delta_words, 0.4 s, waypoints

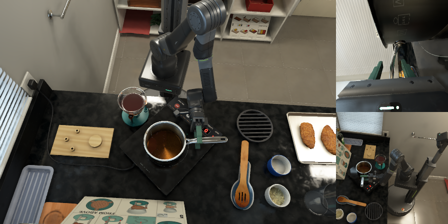R 149 865 306, 1 0 -100, 1 100 0, 52. Base. Camera 1010, 2 89 46, 100 -3 0

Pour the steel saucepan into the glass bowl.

R up 15 away 60 B500500500
